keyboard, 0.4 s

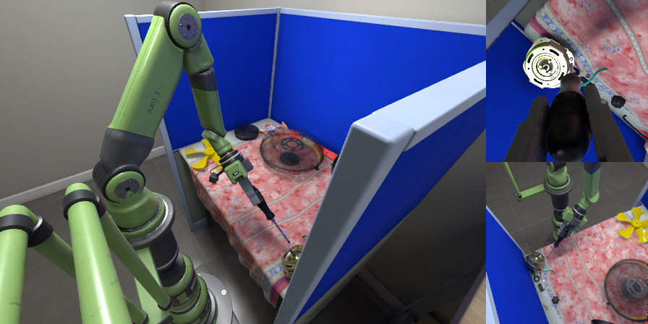R 42 485 384, 53 70 -48, 3 55 83, 31. Camera 646, 0 65 76, 100 0 0

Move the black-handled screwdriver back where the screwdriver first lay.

> d4 r1 s4 k25 q29 j19 x31
